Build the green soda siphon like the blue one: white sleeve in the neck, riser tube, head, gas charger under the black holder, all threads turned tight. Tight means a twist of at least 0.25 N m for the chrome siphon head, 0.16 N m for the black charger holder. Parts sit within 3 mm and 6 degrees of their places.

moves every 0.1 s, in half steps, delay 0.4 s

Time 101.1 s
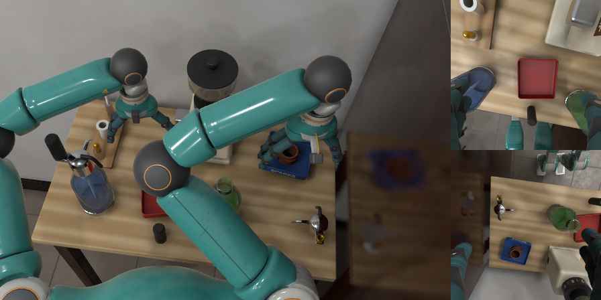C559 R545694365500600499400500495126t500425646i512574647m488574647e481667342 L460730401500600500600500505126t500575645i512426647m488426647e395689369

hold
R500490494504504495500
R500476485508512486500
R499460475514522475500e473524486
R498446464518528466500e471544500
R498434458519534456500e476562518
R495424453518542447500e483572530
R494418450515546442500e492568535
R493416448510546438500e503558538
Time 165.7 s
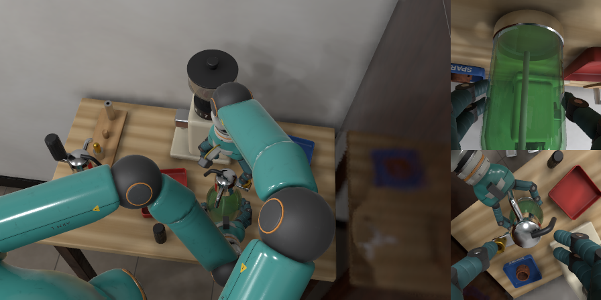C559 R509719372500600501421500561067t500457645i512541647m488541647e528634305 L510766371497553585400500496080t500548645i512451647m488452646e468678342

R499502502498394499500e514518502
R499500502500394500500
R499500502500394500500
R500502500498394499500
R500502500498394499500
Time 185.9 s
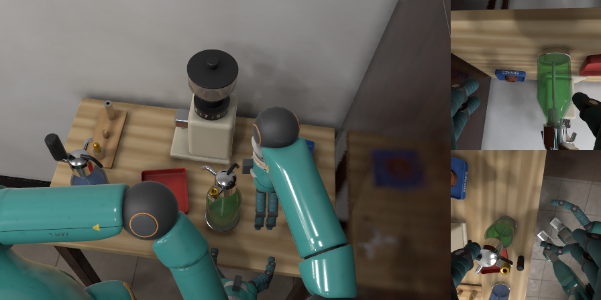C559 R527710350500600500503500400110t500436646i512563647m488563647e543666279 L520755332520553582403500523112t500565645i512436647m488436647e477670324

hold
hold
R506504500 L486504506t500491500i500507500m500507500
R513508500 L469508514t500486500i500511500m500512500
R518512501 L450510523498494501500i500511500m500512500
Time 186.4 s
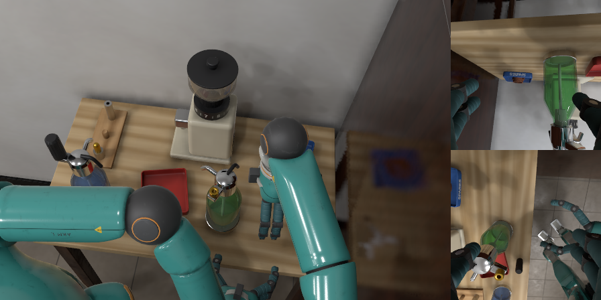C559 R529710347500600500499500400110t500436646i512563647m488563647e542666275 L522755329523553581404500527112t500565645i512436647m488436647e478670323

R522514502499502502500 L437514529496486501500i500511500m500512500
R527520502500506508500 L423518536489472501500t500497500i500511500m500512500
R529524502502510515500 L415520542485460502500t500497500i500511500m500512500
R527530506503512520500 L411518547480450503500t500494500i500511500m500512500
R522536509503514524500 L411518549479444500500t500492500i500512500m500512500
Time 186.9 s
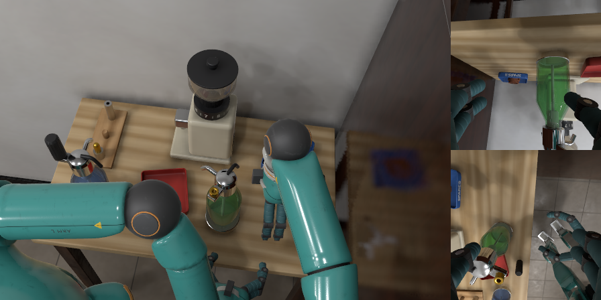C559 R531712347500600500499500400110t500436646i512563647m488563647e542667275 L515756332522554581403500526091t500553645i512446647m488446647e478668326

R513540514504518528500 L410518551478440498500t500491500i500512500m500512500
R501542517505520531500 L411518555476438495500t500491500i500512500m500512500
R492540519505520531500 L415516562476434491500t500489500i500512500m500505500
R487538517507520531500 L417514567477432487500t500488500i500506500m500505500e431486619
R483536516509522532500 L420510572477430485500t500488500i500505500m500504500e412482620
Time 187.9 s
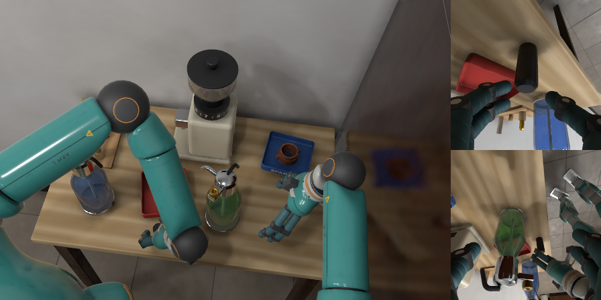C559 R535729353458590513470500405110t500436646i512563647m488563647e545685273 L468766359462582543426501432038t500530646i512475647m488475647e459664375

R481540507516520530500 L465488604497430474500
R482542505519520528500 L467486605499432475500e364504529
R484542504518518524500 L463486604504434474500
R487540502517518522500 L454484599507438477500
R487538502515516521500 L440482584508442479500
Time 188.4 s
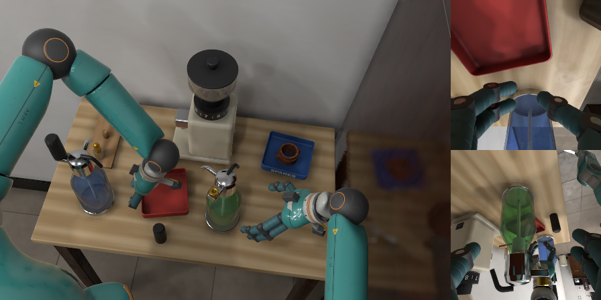C559 R530738357440572533452500413110t500436646i512563647m488563647e547700265 L453766383466594506485501401023t500521644i512482645m488481645e422661399

R490536499513514519500 L428484566510446482500
R490532499513510514500 L422490544511456484500
R492528500511510512500 L426494524510466488500
R494524500508508509500 L440494513506474493500
R496520499507506506500 L456496508503482497500
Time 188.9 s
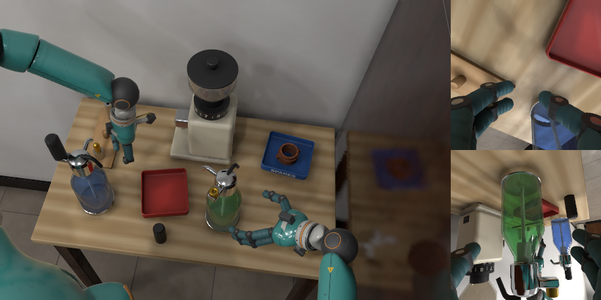C559 R525749358433551554437500422110t500436646i512563647m488563647e545717255 L442762410489599494545500410029t500524645i512477647m488478647e388661403

L478498504502490499500
R500504500 L494500500
L500500500
hold
R499500502 L500502500
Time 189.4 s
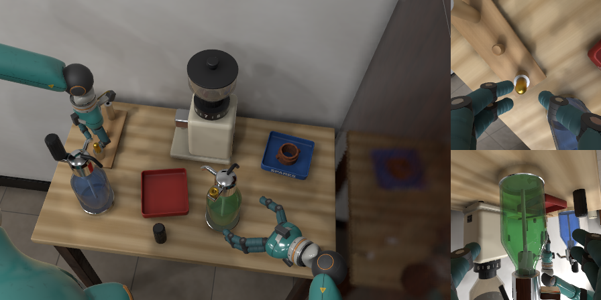C559 R524755358433539564431500428110t500436645i512563647m488563647e542726250 L424760417500600499570499428029t500524645i512477647m488478647e365662396

R492502512 L498514499
R482508526 L497528497
R471514535 L499538498
R464518537 L500540500
R461520539 L499534502
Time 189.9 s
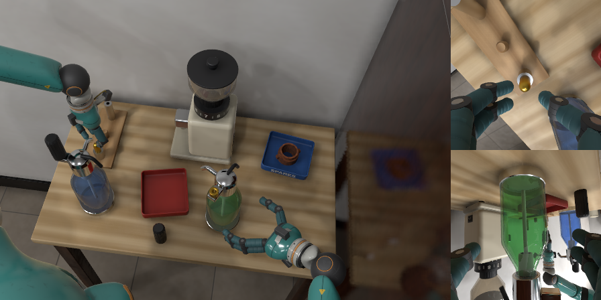C559 R523756359434538564431500428110t500436646i512563647m488563647e542727250 L423760417500600500571500429029t500524645i512477647m488478647e364662396

R462520537502500501500 L500524500
R468518530 L500514500
R475516522
R486508513
hold
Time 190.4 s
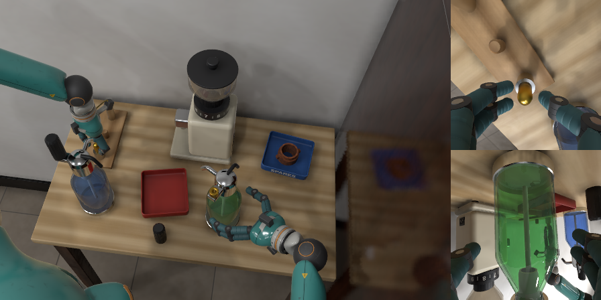C559 R515760368433538564431500428110t500436646i512563647m488563647e538729258 L423770417500600500571500429029t500524645i512477647m488478647e368664398

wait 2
Rt500507500i500496500m500497500 Lt500495500i500505500m500505500
hold
Ri500496500m500497500 Lt500495500i500506500m500505500
Ri500496500m500497500 Lt500495500i500506500m500505500
Ri500496500m500497500 Lt500495500i500505500m500505500
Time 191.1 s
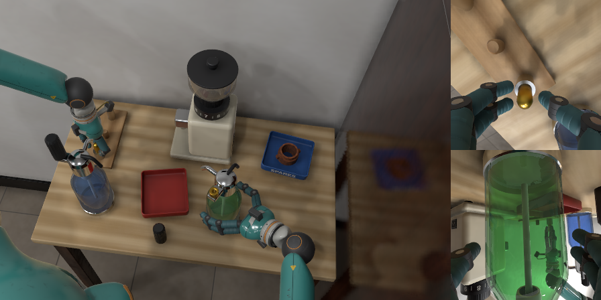C559 R510763372433538564431500428110t500436646i512563647m488563647e535730263 L423771417500600500571500429029t500524645i512477647m488478647e369665399

Rt500501500i500496500m500496500 Lt500495500i500506500m500505500
Rt500502500i500496500 Lt500495500i500506500m500505500
Rt500502500i500496500m500496500 Lt500501500i500501500m500505500
Rt500503500i500496500m500496500 Lt500501500i500500499m500505500
Rt500503500i500496500 Lt500491497i500508497m500505498
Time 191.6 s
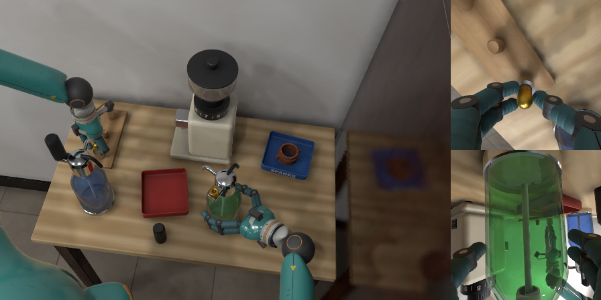C559 R510763372433538564431500428098t500443646i512558647m488559647e535730262 L423771417500600500571500429016t500517645i512484647m488484647e369665398

Rt500503500i500495500m500496500 Lt500482493i500513495m500509496
Rt500503500i500495500m500496500 Lt500482492i500513495m500509495
Rt500503500i500501500m500496500 Li500514495m500510495
Rt500498500i500501500m500496500 Lt500485493
Rm500496500
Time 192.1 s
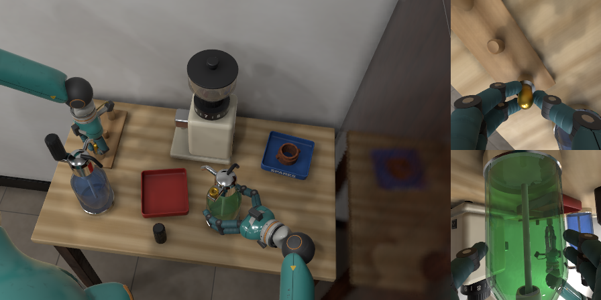C559 R510763372433538564431500428089t500446646i512552647m488553647e535730262 L423771417500600500571500429010t500515646i512488647m488490647e369664398

Rt500504500i500497500m500498500 Lm500509496
Rt500514500i500490500m500491500
Rt500523499i500483500m500485499
Rt500524498i500481499m500482499
Rt500524498i500480499m500481499
L500492500
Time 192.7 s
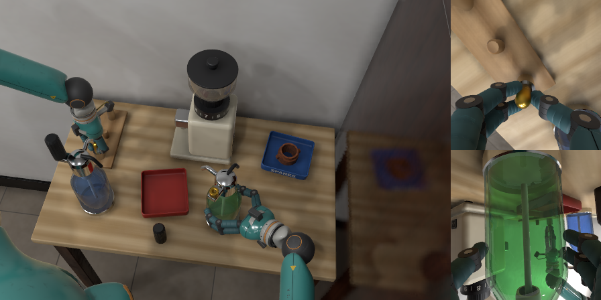C559 R510763372433538564431500428087t500446646i512552647m488549647e535730262 L423771417500600500571500429006t500512645i512488647m488490646e369665398

L500478500
L501462498
R500502500 L501448498
L502438501
L502430501
R502504501 L514424494
L536418484
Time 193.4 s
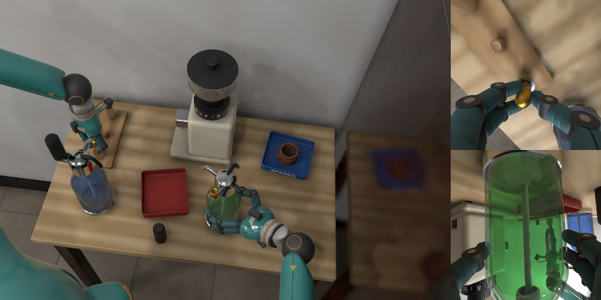C559 R510763372433538564431500428082t500450646i512549647m488548647e535730262 L423766417500600500571500430006t500512645i512488647m488490646e366664397

L560424472
L580438463
L588450455i500515494
L590454449
L585454444500502500500
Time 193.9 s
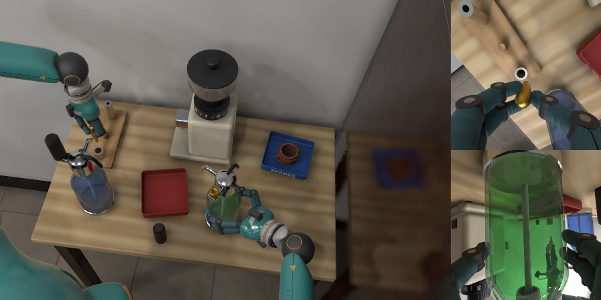C559 R510763372433537564431500428082t500450646i512549647m488548647e535731263 L426747415500600500571500429006t500512645i512488647m488490646e361661394

L580450440e569470508
L574446439e568466501
L571444436e565466498
L570444433e568470495
L572442434499502498500e570466489
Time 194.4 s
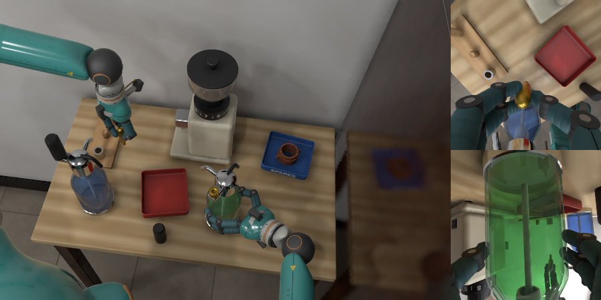C559 R510763372433537564431500428082t500450646i512550647m488548647e535731263 L449732402500600500570501429006t500512645i512488647m488490646e377656398

L572450434e575466485
L576452435
R500504500 L579460436
L583466437
L582472441e587480465
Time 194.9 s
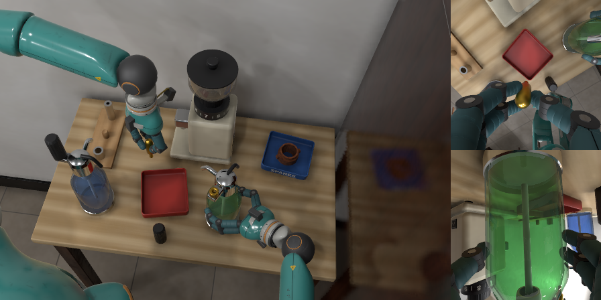C559 R510763372433537564431500428082t500450646i512550647m488548647e534730263 L466718386500600501570500429006t500512645i512488647m488490646e396646398

L575480449e578482463
L559492461e563494471
R500504500498500499500 L543500475
L525508486
L510504495
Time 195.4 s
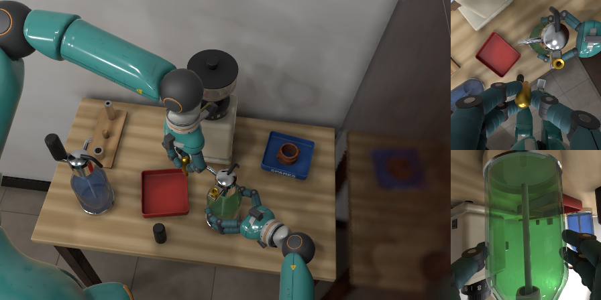C559 R510763373433537564431500428082t500450646i512549647m488548647e534730263 L488707369500600500569500428006t500512645i512488647m488490646e420640390

hold
hold
hold
L510516503508500502500
L519532506513500504500
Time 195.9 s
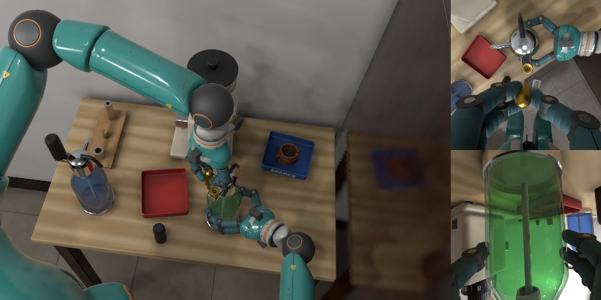C559 R510763372433538564431500428082t500450646i512549647m488548647e535730263 L500706361500600500569500428006t500512645i512488647m488490646e430639386

L517540505512502503500
L510538503506500500500
L501532502
L499524502502500501500
L502518501t500486494i500516493m500508497
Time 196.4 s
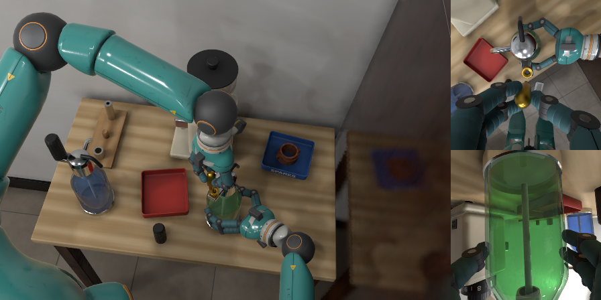C559 R510763372433538564431500428082t500450646i512549647m488548647e535730263 L501708361499600503569503428006t500512645i512488647m488490646e434640384

L501516498
L500514500
L499514502
L500514500t500485493m500509496
L498512499t500483492i500518492m500511495
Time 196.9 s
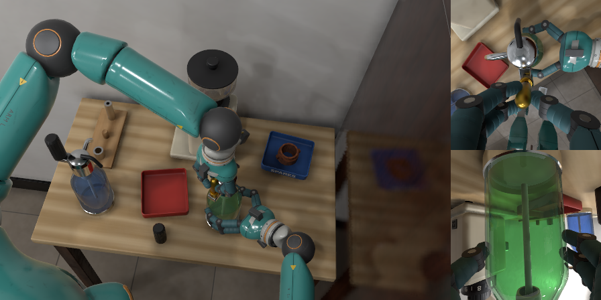C559 R510763372433538564431500428082t500450646i512549647m488548647e535730263 L503717362498600508569507428006t500512645i512488647m488490646e437643384

Lt500481491i500519491m500512495
Lt500480490i500520491
Lt500485493i500515493m500509496
L498506501t500495498i500505498m500503499
L498502501t500501500i500499500m500499500
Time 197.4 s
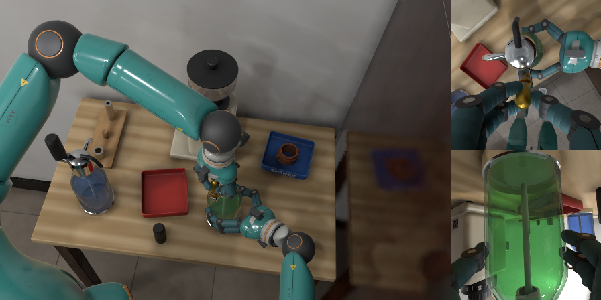C559 R511763373434538565430500428082t500450646i512549647m488547647e534730263 L504718362499600509569507428006t500512645i512488647m488491646e437643384

Lt500502500i500498500m500498500
L498502499t500503500i500497500m500497500
Lt500504500i500497500m500495500
L500496500t500513500i500488500m500485500
L502484501t500515500i500485499m500482500
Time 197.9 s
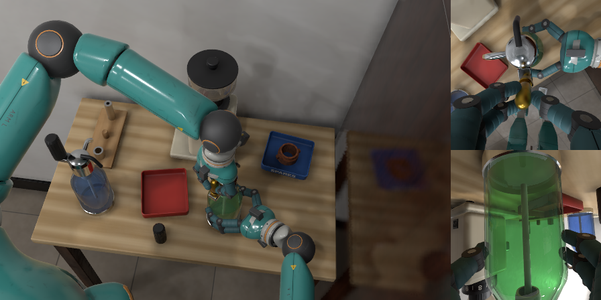C559 R511763373434537565430501428082t500449646i512549647m488547647e535730263 L503718362499600508569507428008t500513645i512487647m488490646e437643384

L502470501i500488500m500486501
L500452500t500506500i500494500e491474489
L497446497
L475470484
L455506470
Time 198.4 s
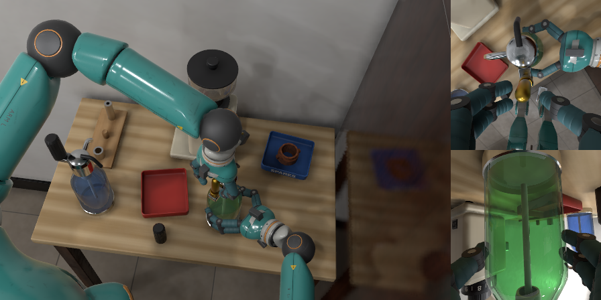C559 R510763373433538564431500428081t500450646i512549647m488547647e535730263 L503716362498600508569507428036t500527645i512474646m488475646e437643384

L440542463
L436568462498498499500
L439584467498488501500
L443590475496476501500e494516515
L450594487494454498500
